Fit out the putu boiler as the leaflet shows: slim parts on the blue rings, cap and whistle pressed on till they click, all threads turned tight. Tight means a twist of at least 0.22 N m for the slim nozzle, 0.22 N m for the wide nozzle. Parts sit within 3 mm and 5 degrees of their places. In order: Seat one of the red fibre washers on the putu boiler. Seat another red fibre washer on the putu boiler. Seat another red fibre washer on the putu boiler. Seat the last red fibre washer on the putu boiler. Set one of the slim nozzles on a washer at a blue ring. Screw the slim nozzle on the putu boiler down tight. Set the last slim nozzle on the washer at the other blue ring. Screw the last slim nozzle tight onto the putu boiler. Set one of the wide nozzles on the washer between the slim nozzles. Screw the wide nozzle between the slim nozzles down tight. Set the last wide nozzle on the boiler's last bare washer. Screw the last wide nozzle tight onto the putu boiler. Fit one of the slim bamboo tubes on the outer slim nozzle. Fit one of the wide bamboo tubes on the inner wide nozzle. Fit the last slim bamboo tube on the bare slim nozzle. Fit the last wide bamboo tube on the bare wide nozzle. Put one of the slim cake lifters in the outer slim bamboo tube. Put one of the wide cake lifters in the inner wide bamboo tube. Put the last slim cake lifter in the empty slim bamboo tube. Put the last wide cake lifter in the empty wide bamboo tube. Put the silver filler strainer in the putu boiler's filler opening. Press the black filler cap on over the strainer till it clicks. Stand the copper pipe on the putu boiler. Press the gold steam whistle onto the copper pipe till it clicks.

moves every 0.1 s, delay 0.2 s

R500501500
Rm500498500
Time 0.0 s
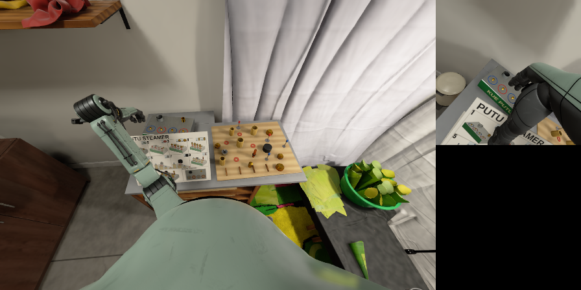C554 R396632369500600500492500600115t519487648i527625649m505626650r484626645e446636296

Ri497500500m500477498r500488501
Ri495500500m501448482r500451492
Ri493500499m502435455r502429465
Rm502451449r503438437
Rm502478463r503470443
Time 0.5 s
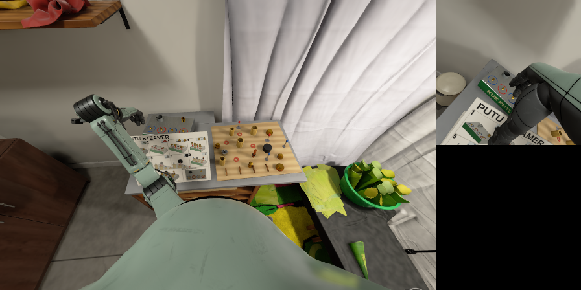C554 R396632369500600500492500600093t519487648i523624649m506574632r483578637e446636296

hold
Rm501498492r500500491
Ri499500500m500500494r500500498
R505501501t500503501i500497500
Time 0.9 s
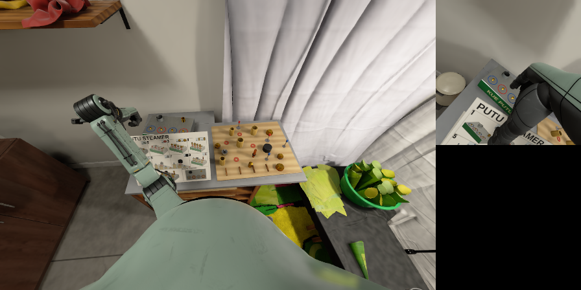C554 R396632369500600500492500600081t520487647i520621650m508552594r486548581e446636296

R511502503t500507501i500494500
R519503506t500510501i500491500
R528503509t500511501i500491500
R538504511t500511500i500490500
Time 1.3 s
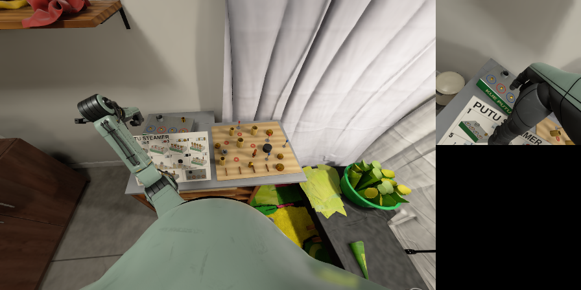C554 R399633370500600500492500600073t520492649i520615650m508553590r486548580e448637296

R546504513t500511500i500489498
R550505513t500510500i500489492
R552505511t500508497i501489486
R553505510t500509491i502491483
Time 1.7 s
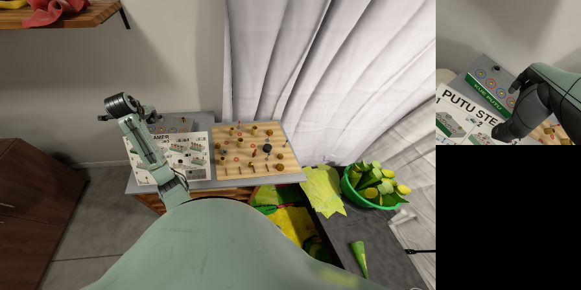C554 R420634376500600500492500600050t520507649i520599648m508553590r486548580e460642299

R553505509t501510485i501497492
R552505507t502510483i501497494
R553505506t501505490i501497498
R553506505t501505493
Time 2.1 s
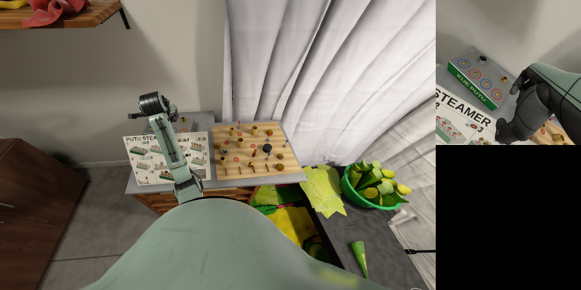C554 R440636380500600500492500600035t521518638i521591633m508553590r486548580e470645300

R553506504t500505499i501496499m500500498r500500498
R553506503t500500499i500499500m500499500r501500500
R553506501t500499502i500498499m500499500
R552508500t500499499i499501500m500500501r500500501
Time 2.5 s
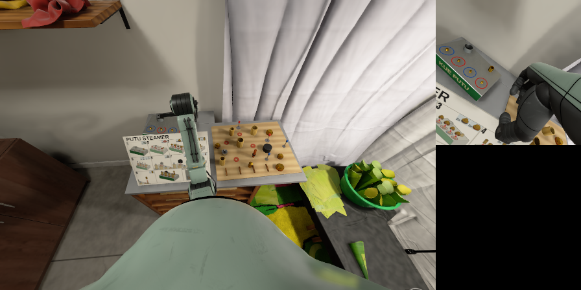C554 R467638382500600500492500600026t522525630i523587631m508553589r487548579e486649300

R551513498t500501499
R548521497
R543530497i500501500
R539536497
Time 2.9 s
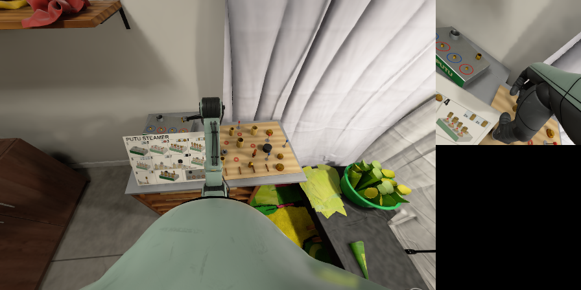C554 R490644381500600500492500600026t522525629i522587631m508552590r487548580e498653296

R536538496
R532535496
R527530496
R520523496
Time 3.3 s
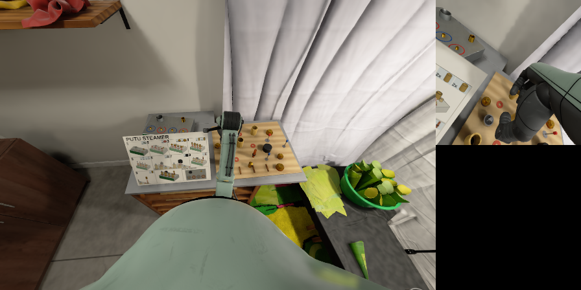C554 R506659380500600499492500600026t522525629i522588630m508552590r487548580e504658286

R513515498
R507509499
hold
hold
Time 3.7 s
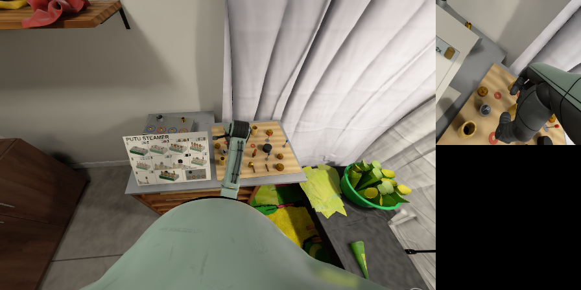C554 R513666379500600500492500600026t522525629i522588630m508552590r487548580e506660281

hold
R501501500
R502501500 B500500501
B500500503
R501501500 B500500504
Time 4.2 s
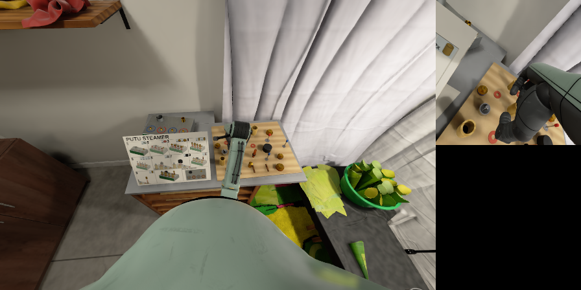C554 R513666379500600500492500600026t522525629i522588630m508552590r487548580e506660281

R502501500500501500500 B500500505
R504501500 B500500507
R505501499500501500500 B500500508
R506501499500501500500 B500500509
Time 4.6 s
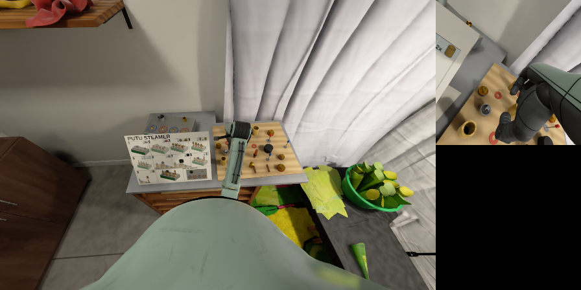C554 R514666379500600500493500600026t522525629i522588630m508552590r487548580e507660281

R508501499500502500500 B500500510
R510501499 B500500511
R512501498500502500500 B500500512
R514501497500502500500 B500500513
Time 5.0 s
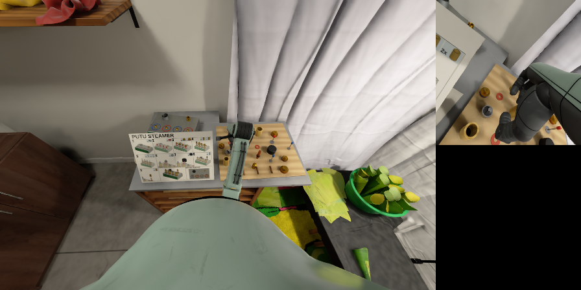C554 R518667378500600500495500600026t522525629i522588630m508552590r487548580e508660280

R516500496501502500500 B500500514
R518499495501503500500 B500500515
R520500494500503501500 B500500516
R522500494500503501500 B500500517
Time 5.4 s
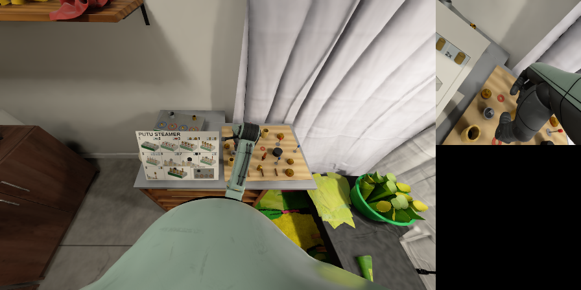C554 R527667376501600500499500600026t522525629i522588630m508552590r487548580e515660277

R525499493500503501500 B500500518
R526499492500503501500 B500500519
R524501493500504500500 B500500519
R520501495500504499500 B500500520
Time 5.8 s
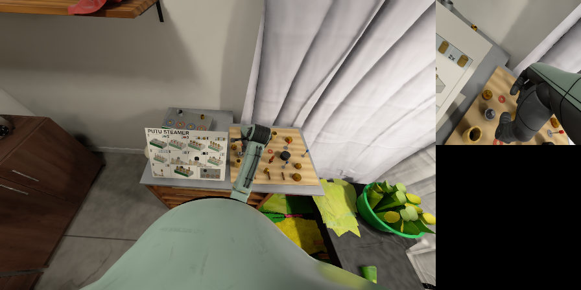C554 R538666372499600500504500600026t522525629i522588630m508552590r487548580e521660275

R518501496500504499500 B500500521
R518502496500504500500 B500500522
R520502495500504500500 B500500522
R522501494500504500500 B500500522
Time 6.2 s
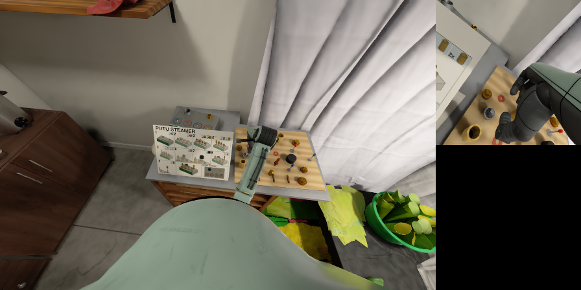C554 R544666371500600500509500600026t522525629i522588630m508552590r487548580e521660275

R523501493500504500500 B500500523
R524501492500504500500 B500500524
R526500490500504500500 B500500524
R528500489500505500500 B500500524
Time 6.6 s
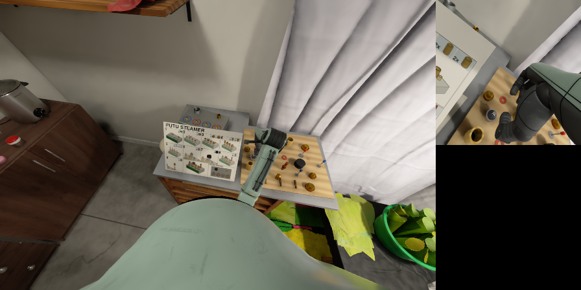C554 R556666368500600500516500599026t522525629i522588630m508552590r487548580e526659273

R528501489500505500500 B500500524
R527501489499505500500 B500500524
R525501489499505500500 B500500524
R523502489500504500500 B500500524
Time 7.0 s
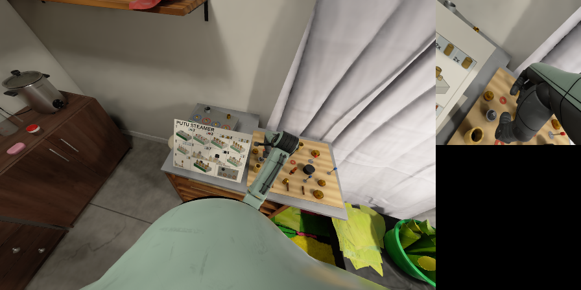C554 R568666363499600500524500597026t522525629i522588630m508552590r487548580e530659273

R522502489500504499500 B500500524
R522501489500505499500 B500500524
R522501489500505500500 B500500524
R523502488499505500500 B500500524
